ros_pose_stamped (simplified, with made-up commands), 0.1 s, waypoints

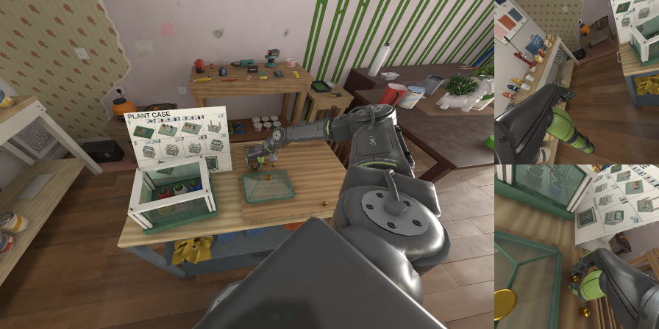R 473 -409 25, -1 0 -100, 80 60 -1, 8, tips 15 35 124, 24 58 125, 7 58 125, -10 40 62, -21 39 56. L 278 425 345, 0 0 -100, -100 0 0, 96, tips 15 12 123, 21 -106 124, 4 -106 125, -13 -107 122, -28 -104 102. Base. Head -39 48. Camera 82 -50 625, 53 -42 -74, -63 -78 0
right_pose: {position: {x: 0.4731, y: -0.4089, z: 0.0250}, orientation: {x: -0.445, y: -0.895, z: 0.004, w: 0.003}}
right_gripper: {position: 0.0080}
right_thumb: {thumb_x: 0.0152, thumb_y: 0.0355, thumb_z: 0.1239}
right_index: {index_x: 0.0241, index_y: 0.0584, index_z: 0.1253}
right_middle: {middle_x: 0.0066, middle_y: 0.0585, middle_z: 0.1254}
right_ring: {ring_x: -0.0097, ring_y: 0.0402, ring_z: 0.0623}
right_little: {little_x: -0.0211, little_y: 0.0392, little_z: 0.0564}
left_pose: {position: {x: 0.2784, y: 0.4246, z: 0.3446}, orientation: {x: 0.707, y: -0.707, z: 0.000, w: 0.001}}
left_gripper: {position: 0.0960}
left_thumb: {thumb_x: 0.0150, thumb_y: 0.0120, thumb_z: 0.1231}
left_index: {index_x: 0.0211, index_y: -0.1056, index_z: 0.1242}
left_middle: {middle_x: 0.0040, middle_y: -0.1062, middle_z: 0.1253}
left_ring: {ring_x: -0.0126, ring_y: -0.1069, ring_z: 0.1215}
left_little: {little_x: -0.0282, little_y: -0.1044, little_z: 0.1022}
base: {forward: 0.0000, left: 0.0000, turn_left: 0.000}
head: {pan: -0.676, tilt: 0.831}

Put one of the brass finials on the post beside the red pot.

right_pose: {position: {x: 0.4733, y: -0.4090, z: 0.0249}, orientation: {x: -0.450, y: -0.893, z: 0.000, w: 0.000}}
right_gripper: {position: 0.0000}
right_thumb: {thumb_x: 0.0153, thumb_y: 0.0394, thumb_z: 0.1229}
right_index: {index_x: 0.0238, index_y: 0.0563, index_z: 0.1249}
right_middle: {middle_x: 0.0065, middle_y: 0.0564, middle_z: 0.1248}
right_ring: {ring_x: -0.0097, ring_y: 0.0403, ring_z: 0.0608}
right_little: {little_x: -0.0203, little_y: 0.0402, little_z: 0.0551}
left_pose: {position: {x: 0.2785, y: 0.4255, z: 0.3443}, orientation: {x: 0.707, y: -0.707, z: 0.000, w: 0.000}}
base: {forward: -0.0001, left: -0.0002, turn_left: 0.000}
head: {pan: -0.672, tilt: 0.830}
